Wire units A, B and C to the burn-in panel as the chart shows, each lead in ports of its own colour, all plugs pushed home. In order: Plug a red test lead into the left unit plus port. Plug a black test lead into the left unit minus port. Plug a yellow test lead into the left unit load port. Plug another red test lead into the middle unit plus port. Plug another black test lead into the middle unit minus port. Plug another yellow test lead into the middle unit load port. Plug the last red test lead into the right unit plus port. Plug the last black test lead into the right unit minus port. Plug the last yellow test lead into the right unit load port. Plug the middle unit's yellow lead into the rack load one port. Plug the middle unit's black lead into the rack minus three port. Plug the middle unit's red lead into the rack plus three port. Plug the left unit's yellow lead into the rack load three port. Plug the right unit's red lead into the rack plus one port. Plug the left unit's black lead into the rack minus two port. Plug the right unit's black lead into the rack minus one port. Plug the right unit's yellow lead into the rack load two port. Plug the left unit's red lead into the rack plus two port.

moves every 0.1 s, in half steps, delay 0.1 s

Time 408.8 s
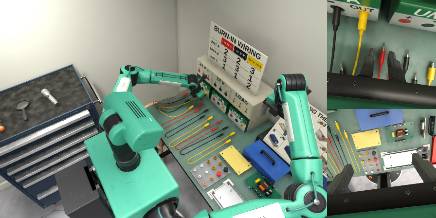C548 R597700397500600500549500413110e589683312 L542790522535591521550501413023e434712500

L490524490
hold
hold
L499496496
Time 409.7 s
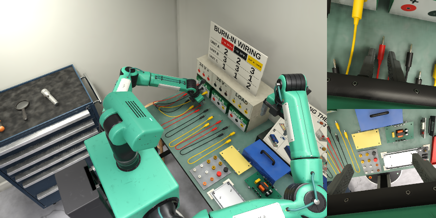C548 R597700397500600500549500413110e589683312 L541797521535591521550500414023e435715500

L502512500
hold
hold
L497496497500500500483
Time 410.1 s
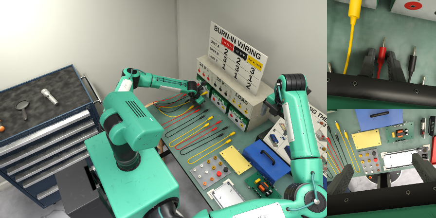C548 R597700397500600500549500413110e589683312 L542800521535591521551500414023e436716499

hold
hold
hold
hold
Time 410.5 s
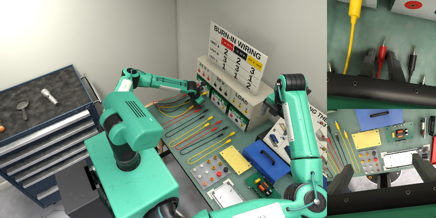C548 R597700397500600500549500413110e589683312 L541800521535591521550500414011e436716499

L500498498
hold
L500498498500500500496
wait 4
L500476498
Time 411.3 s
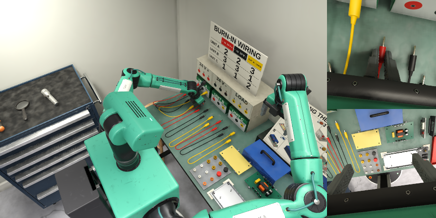C548 R597700397500600500549500413110e589683312 L541800521535591521551500414011e436716499

L503458495
L520454488
L539464479
L545478482
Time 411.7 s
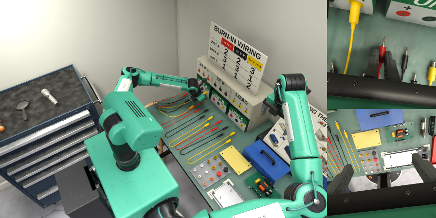C548 R597700397500600500549500413110e589683312 L545792519535591520550500414011e438714500

L539490490e542500495
L522496495e526498496
hold
hold
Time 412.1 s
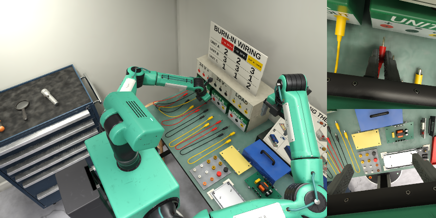C548 R597701397500600500549500413110e589683312 L551791519535591521551500414011e443714499

hold
hold
hold
L511498502
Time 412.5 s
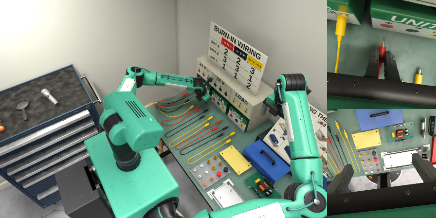C548 R597700397500600500549500413110e589683312 L551791518535591521551500414011e443714499

L520498506
L522498508
L518496508
L518496508
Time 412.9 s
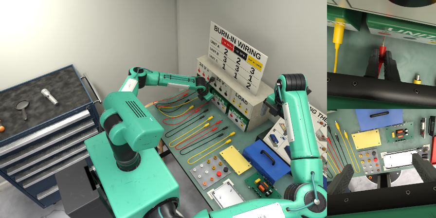C548 R597701397500600500549500413110e589683312 L555791520535592520551500414011e447715498

L519496510
L523498511
L525498511
L518498508
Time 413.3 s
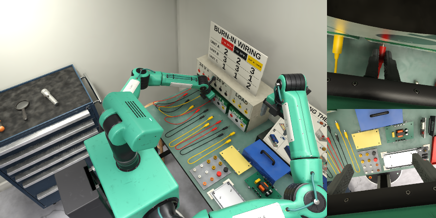C548 R597700397500600500549500413110e589683313 L558791523534592520551500414011e451716497

hold
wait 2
L504498501
L502498498503500497514
L502498498502500498512
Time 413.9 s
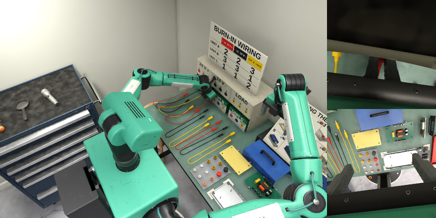C548 R597700397500600500549500413110e589683312 L559791523534592520551500414012e452716497

L499498496
hold
L495492495
L486480491
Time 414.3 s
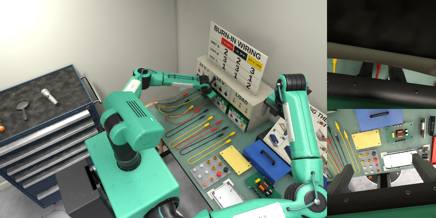C548 R597700397500600500549500413110e589683312 L559791523535592520551500414025e451716497

L477468480
L467470460502498500500e465480510
L460484439500496500500e469484509
L457504434500494500500
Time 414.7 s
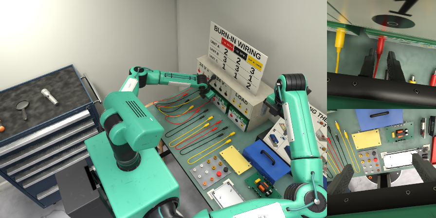C548 R597700397500600500549500413110e589683312 L554787517535591521551501414023e444712499

L463520441
L471534459500498500500
L481536479
L490522492
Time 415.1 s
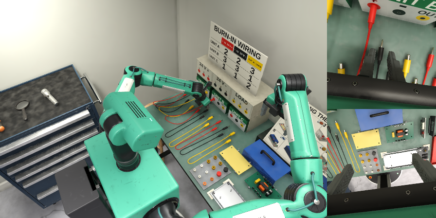C548 R597700397500600500549500413110e589683312 L547792507534591523554501416023e439714499

hold
hold
hold
L504510499
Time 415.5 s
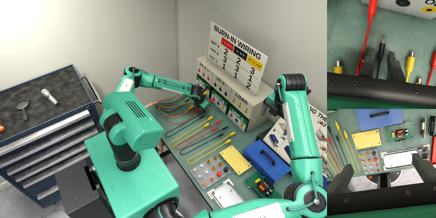C548 R597700397500600500549500413110e589683312 L546794507534591522554500416023e439714499

L506522501
L506526501
L504522501
L502512500
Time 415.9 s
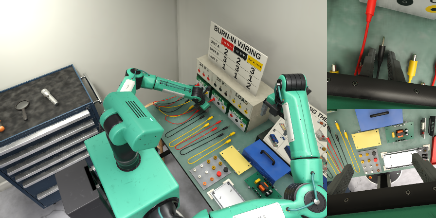C548 R597701397500600500549500413110e589683312 L548799507534591522554500416023e441717499

L500502498
hold
L499496496500500500484
hold
L500498498
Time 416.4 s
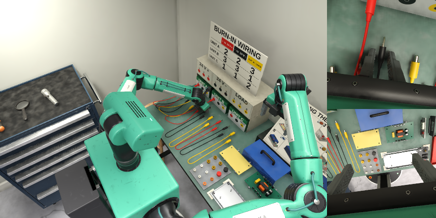C548 R597700397500600500549500413110e589683312 L548800507534591522554500416011e442717499

hold
hold
L500498498500500500496
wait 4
L500478498
L503460497
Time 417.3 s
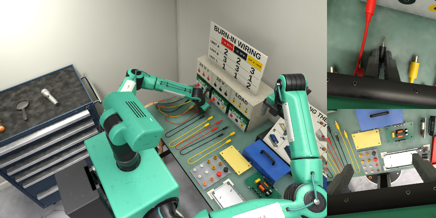C548 R597700397500600500549500413110e589683312 L548799507534591522554500416011e441717499

L520454498500502500500
L534462497500506500500
L543478499e544492495
L540490504502504500500
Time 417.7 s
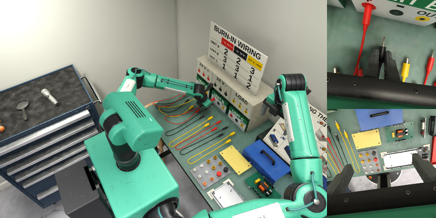C548 R597700397500600500549500413110e589683312 L553791507535591521551500414011e446715499

L523496501
hold
L498496498
hold
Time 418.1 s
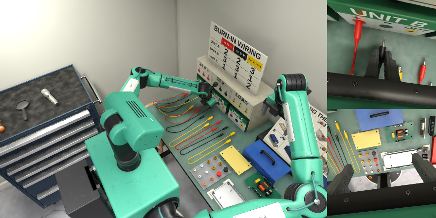C548 R597700397500600500549500413110e589683312 L557791508535591521550501414011e448714498

hold
hold
hold
L509498504
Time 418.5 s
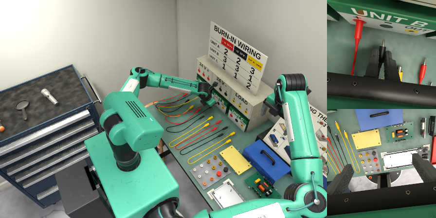C548 R597700397500600500549500413110e589683312 L557791508535591521550501414011e448714498

L518500508
L523500509
L518498508
L518496508
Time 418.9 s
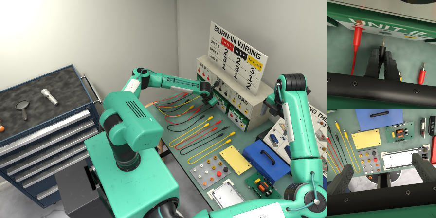C548 R597700397500600500549500413110e589683312 L561792510535591521551500414011e452715497

L518496508
L523498511
L525498513
L521498510
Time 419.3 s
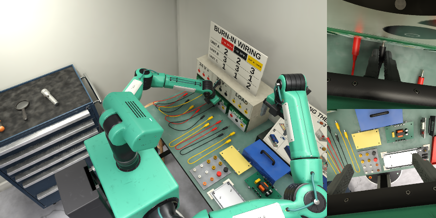C548 R597700397500600500549500413110e589683313 L564791512534592520550500414011e456716496

hold
hold
hold
L504498501
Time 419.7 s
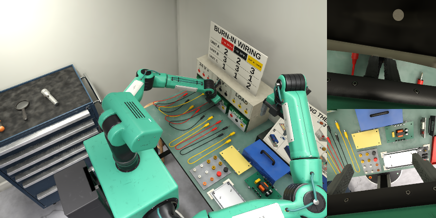C548 R597700397500600500549500413110e589683313 L565791513534592520551501414011e457716495

L500498500502500498515
hold
hold
L497498497
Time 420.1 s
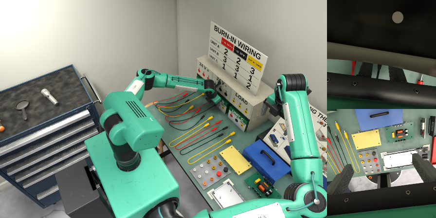C548 R598701397500600500549500413110e589683312 L566792513534592521550501414026e457716496

L494492493
L485476487
L474462475
L464470446500496500500e472482510
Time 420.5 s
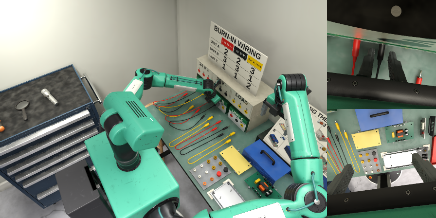C548 R597700397500600500549500413110e589683312 L562788511535591521550501414026e453714497

L458488421500494500500
L460504408500494500500
L461516416500494500500
L469532443
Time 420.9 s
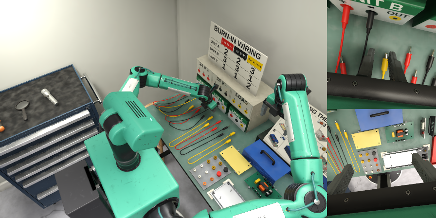C548 R597700397500600500549500413110e589683312 L554788494534591523554501416026e447714498

L475540471
L487526488
L495508495
hold
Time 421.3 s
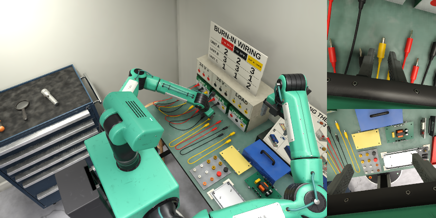C548 R597700397500600500549500413110e589683312 L551794490534591523555501416026e446717498

hold
L502510500500498500500
L504524501e517510494
L506530501e519510494
L504524501
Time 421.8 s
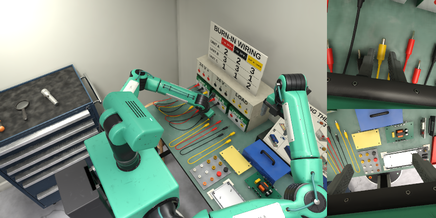C548 R597700397500600500549500413110e589683312 L552798491534591523555501417026e448718497

L502512498
hold
hold
L500498498500500500483
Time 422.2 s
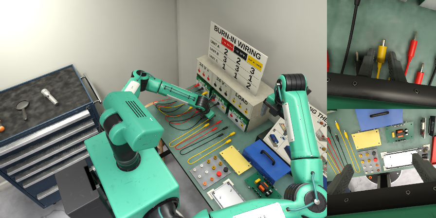C548 R597700397500600500549500413110e589683312 L553800491534591523555501417026e449719497

hold
hold
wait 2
L498496498500500500494
hold
